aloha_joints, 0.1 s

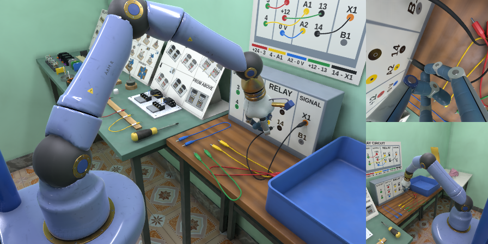R joints -24 41 -45 94 47 39 147, 646 -71 95, 38 -4 -92, -91 14 -39, 13, tips 0 28 100, 8 -1 142, -7 0 142. Torso joints 468. Base. Camera -34 -523 582, 53 68 -50, 78 -62 -2
[-0.424, 0.709, -0.788, 1.645, 0.829, 0.685, 2.571, 0.09, 0.000, 0.028, 0.100, 0.008, -0.001, 0.142, -0.007, 0.000, 0.142, 0.468, 0.000, 0.000, 0.000]

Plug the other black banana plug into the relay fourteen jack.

[-0.408, 0.764, -0.783, 1.591, 0.834, 0.684, 2.592, 0.09, 0.000, 0.028, 0.100, -0.008, -0.002, 0.133, 0.008, -0.002, 0.134, 0.468, 0.000, 0.000, 0.000]
